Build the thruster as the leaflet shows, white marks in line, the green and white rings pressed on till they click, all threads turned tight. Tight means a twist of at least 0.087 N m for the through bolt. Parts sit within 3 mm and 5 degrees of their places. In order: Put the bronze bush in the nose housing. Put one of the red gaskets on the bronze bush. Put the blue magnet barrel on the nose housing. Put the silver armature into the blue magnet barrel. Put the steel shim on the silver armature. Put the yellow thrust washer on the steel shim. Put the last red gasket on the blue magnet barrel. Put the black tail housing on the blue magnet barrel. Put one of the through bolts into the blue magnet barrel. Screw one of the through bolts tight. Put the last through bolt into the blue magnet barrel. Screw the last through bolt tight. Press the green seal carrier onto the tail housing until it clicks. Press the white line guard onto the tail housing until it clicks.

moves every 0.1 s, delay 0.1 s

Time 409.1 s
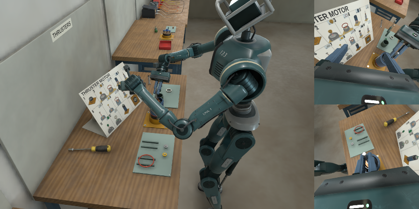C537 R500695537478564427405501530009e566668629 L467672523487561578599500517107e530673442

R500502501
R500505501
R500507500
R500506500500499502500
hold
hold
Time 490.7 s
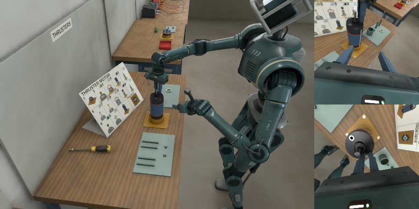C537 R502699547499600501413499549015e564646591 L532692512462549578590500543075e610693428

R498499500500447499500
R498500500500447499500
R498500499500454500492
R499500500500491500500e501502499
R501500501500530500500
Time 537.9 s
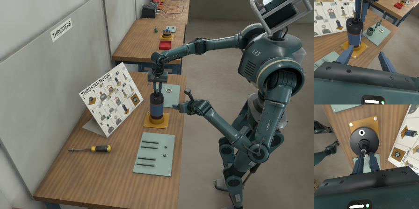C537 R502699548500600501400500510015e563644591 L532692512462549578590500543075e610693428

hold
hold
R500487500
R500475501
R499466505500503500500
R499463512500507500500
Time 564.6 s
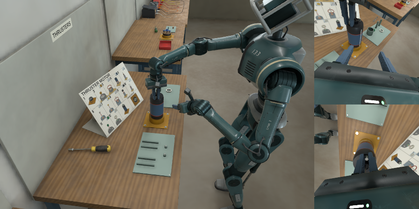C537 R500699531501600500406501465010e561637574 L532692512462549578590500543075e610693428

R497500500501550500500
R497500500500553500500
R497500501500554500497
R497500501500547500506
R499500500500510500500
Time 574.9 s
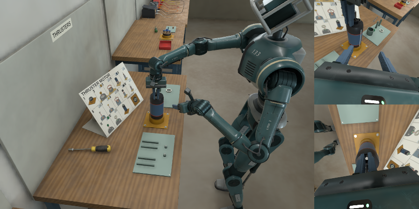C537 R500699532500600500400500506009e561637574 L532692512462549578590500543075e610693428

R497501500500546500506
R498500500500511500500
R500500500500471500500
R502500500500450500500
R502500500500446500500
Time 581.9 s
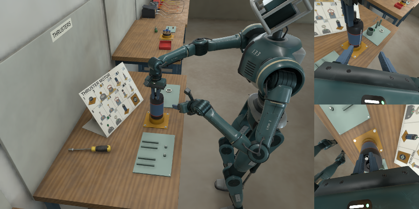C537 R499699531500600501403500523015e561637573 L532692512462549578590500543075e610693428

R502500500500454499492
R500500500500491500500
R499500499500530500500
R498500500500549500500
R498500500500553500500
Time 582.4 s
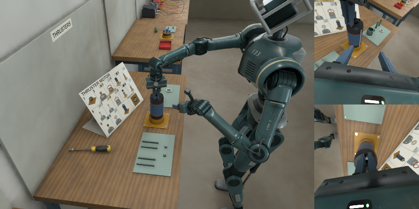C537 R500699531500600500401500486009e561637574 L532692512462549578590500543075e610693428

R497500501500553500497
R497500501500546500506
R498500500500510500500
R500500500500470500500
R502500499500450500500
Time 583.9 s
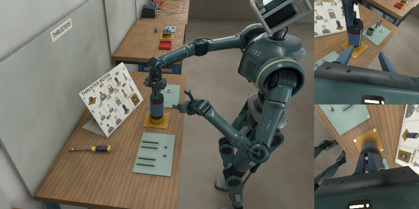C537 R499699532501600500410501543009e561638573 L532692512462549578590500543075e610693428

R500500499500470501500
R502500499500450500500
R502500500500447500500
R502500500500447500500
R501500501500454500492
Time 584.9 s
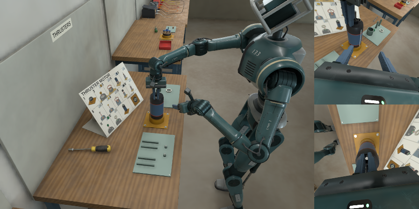C537 R500699532501600501400500506009e561637574 L532692512462549578590500543075e610693428

R497500501500546500506
R498500500500510500500
R500500500500470500500
R502500499500451500500
R502499500499447501500
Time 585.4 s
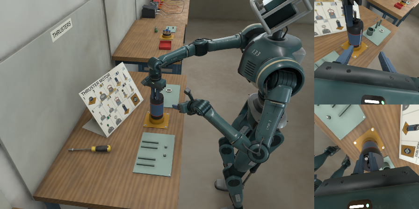C537 R499699532501600501409501540015e561637573 L532692512462549578590500543075e610693428

R502499500499447500500
R502500501500451500500
R502500500500469500500
R501500500500489500500
hold
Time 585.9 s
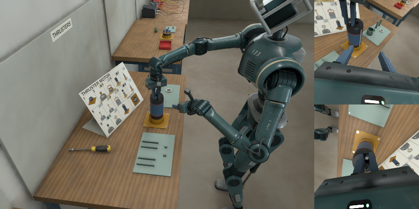C537 R500699532500600500409501458015e561637575 L532692512462549578590500543075e610693428

hold
R499500500500522500492
R498500499500544500500
R498501499500552500500
R498501500500552500500
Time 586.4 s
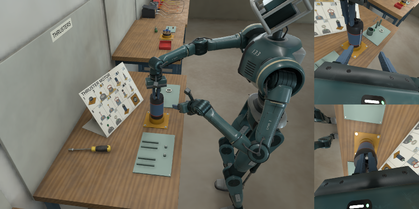C537 R500698532501600500401501487010e561637574 L532692512462549578590500543075e610693428

R497501501500553500500
R497501501501547500506
R498501500500510500500
R500501500500470500500
R502500500500451500500
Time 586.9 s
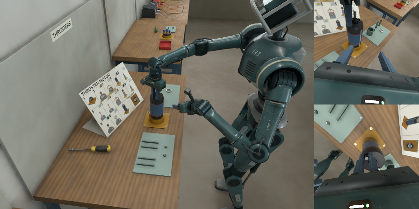C537 R499699532500600500417500555015e561637573 L532692512462549578590500543075e610693428

R502499500500447500500
R502499500499446500500
R502500500499454500492
R500500500500491500500
R499500500500530500500
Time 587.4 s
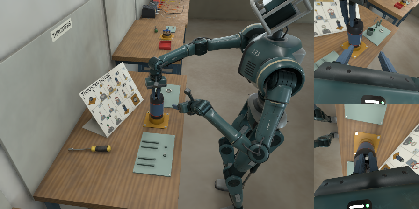C537 R500699532501600500405501468010e561637574 L532692512462549578590500543075e610693428

R498500500501549500500
R498500500501553500500
R497500500500553500497
R497500501500546500506
R498500500500510501500
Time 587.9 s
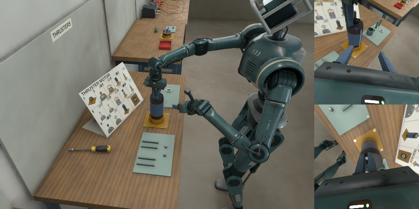C537 R499699532501600500410501544009e561637573 L532692512462549578590500543075e610693428

R500500500500471501500
R502500499500450500500
R502500500500447500500
R502500500500447500500
R502500501500454500492
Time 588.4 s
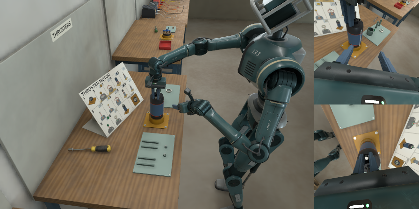C537 R499699531500600501400500502015e561636573 L532692512462549578590500543075e610693428

R501500500500490500500
R499500499500530500500
R498500499500549500500
R498500499500553500500
R497501500500553500497e501505496
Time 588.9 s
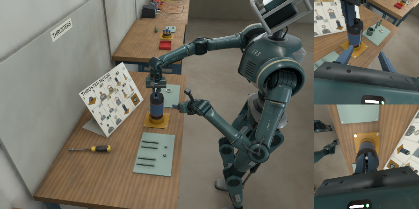C537 R500699532500600501400500506009e561636574 L532692512462549578590500543075e610693428

R497501500500547500506
R498500500500510500500
R500500499499471500500
R502500499499451501500
R502500500500447501500
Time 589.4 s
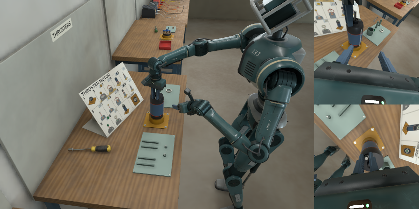C537 R499699531501600500409501541015e561637573 L532692512462549578590500543075e610693428

R501500501500446500500
R501499500500454500492
R501499500500490500500
R499500500500530500500
R498500500500550500500
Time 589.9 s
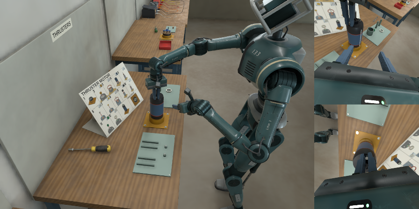C537 R500699532500600500405500470009e561637574 L532692512462549578590500543075e610693428

R497500500500554500500
R497500500500553500497
R497500501500546500506
R498500500500510500500
R500500500500470500500
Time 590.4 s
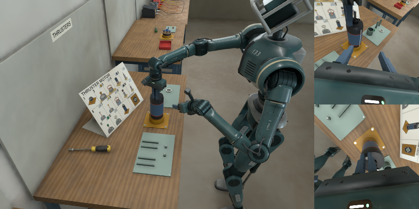C537 R499699532501600500418500557009e561637573 L532692512462549578590500543075e610693428

R502500499500450500500
R502500500500447501500
R502500500500447501500
R502500501500454500492
R500500500500491499500
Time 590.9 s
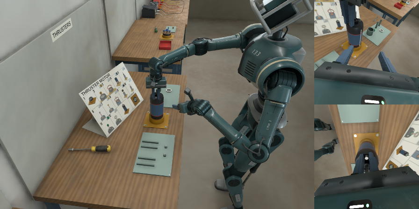C537 R500699532500600501401500483015e561637574 L532692512462549578590500543075e610693428

R499500499500530499500
R498500499500550500500
R498500499500553500500
R497500500500554500497
R497500500500546500506
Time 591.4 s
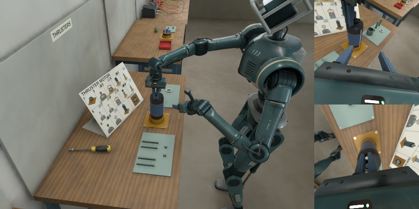C537 R499699532501600501403501525009e561637573 L532692512462549578590500543075e610693428

R498500500500510501500
R500500499500471501500
R502500499500451500500
R502500500500448500500
R502500500500447500500
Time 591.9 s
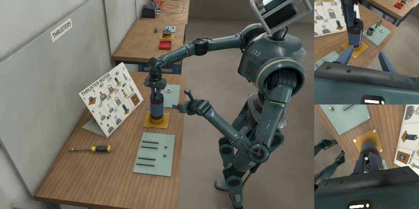C537 R499699531500600501402500522015e561637573 L532692512462549578590500543075e610693428

R502500501499451500500
R502500500499469500500
R501500500500488500500
R500500500
hold
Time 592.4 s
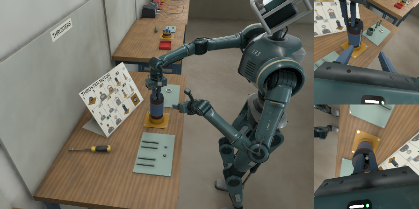C537 R500699532500600500410500456015e561637575 L532692512462549578590500543075e610693428

R500500500500504500492
R499500499500522500500
R498500499500541500500
R498500500500551500500
R497500500500554500500
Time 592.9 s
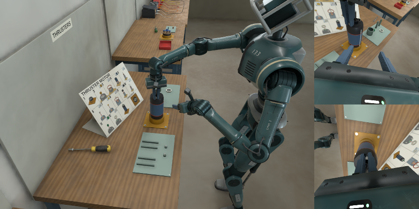C537 R500699531500600500401501486010e561637574 L532692512462549578590500543075e610693428

R497500501500553500496
R497501501501546500510
R499501501500510500505
R500500500500471500500
R502500500500451500500
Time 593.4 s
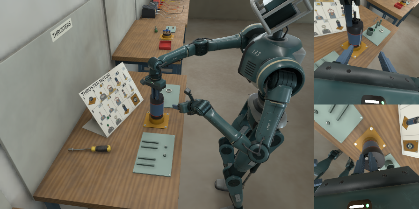C537 R499699532501600500417500555017e561637573 L532692512462549578590500543075e610693428

R502499500500447501500
R502500500499447501500
R501500500500454500493
R500500500500491500500
R499500499500530500500
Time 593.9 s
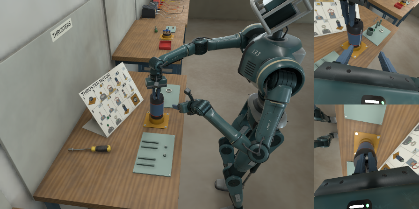C537 R500699532500600500405500468010e561636574 L532692512462549578590500543075e610693428

R498500499500550500500
R498500500500553500496
R497500501500554500500e500505496
R497500501500546500510
R499500501500509500505
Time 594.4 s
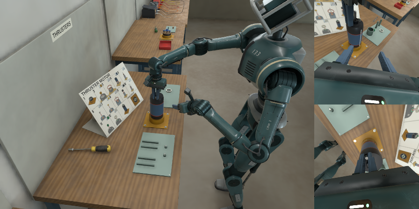C537 R499699531500600500410500544010e561637573 L532692512462549578590500543075e610693428

R500500500500471500500
R501500500500451500500
R501500501500446501500
R501500501500446501500
R502500501500450500500
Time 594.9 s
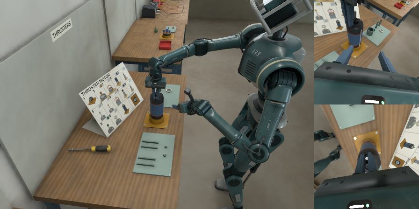C537 R499699531500600500400500503011e561637574 L532692512462549578590500543075e610693428

R502500500500469500500
R501500500500488500500
hold
hold
hold
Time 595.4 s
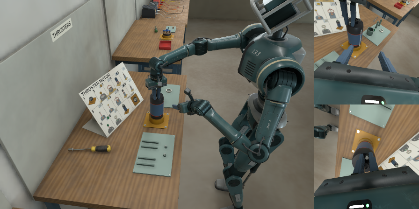C537 R500699532500600501410500457015e561637575 L532692512462549578590500543075e610693428

hold
R499500499500515500500
R498500499500531500500
R498500499500537500500
R499500500500535500500
R500500500500522500500
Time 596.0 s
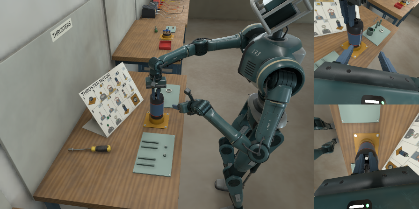C537 R499699531500600500400500497015e561637574 L532692512462549578590500543075e610693428

R500500501500509500500
hold
R500500500500500500493
hold
hold
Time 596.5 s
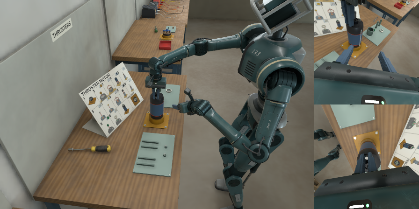C537 R500699532500600501401500511009e561637574 L532692512462549578590500543075e610693428

hold
R499500500500502500497
R499500500500514500500
R498500500500527500500
R498500500500534500500
R498500500500533500500
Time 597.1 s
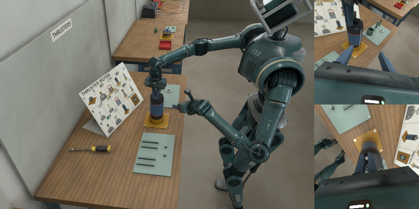C537 R499699532501600500407500536009e561637573 L532692512462549578590500543075e610693428

R498500500500522500500
hold
hold
hold
R498500500500500501506
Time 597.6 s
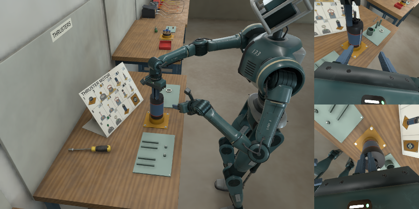C537 R499699532501600500419500559009e561637573 L532692512462549578590500543075e610693428

hold
hold
hold
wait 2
R501500500500480500500
R502500500500460500500
